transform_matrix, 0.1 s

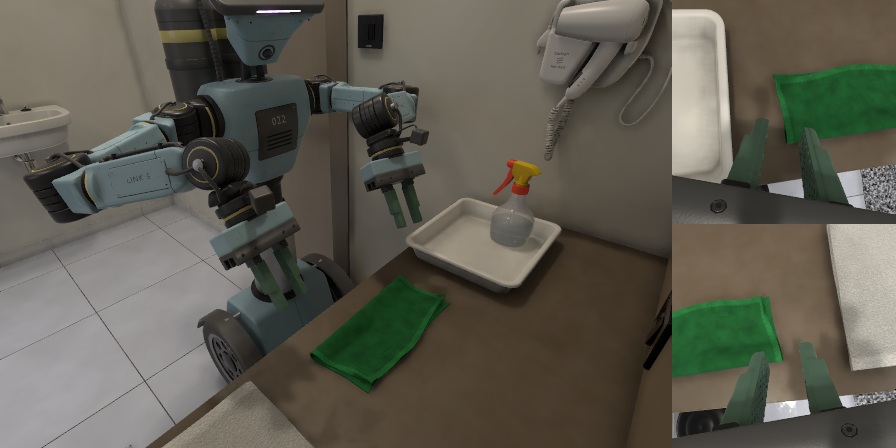R 573 -372 898, 57 4 -82, 8 -100 1, 28. L 581 -80 899, 55 -17 -82, -31 -95 -1, 27. Camera 894 -608 1239, -60 63 -50, 73 68 -3
right matrix: 0.818 0.076 0.570 0.573 0.068 -0.997 0.035 -0.372 0.571 0.010 -0.821 0.898; gripper: 0.028
left matrix: 0.776 -0.311 0.548 0.581 -0.258 -0.950 -0.173 -0.080 0.575 -0.008 -0.818 0.899; gripper: 0.027

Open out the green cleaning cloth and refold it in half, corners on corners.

right matrix: 0.819 0.077 0.569 0.573 0.068 -0.997 0.036 -0.372 0.570 0.009 -0.821 0.898
left matrix: 0.777 -0.311 0.548 0.591 -0.259 -0.950 -0.172 -0.087 0.574 -0.008 -0.819 0.892; gripper: 0.024
